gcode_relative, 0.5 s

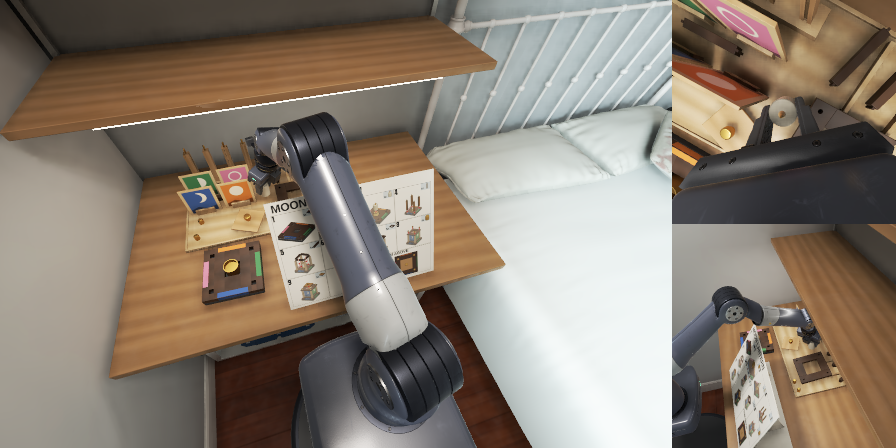R 712 182 66, 25 24 -94, 69 -72 0, 33. Base. Camera 13 133 735, 58 -17 -80, -28 -96 0

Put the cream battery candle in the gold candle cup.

G91 G1 X-67.7 Y19.9 Z30.4 A-1.5 B1.4 C-12.2 S0.4
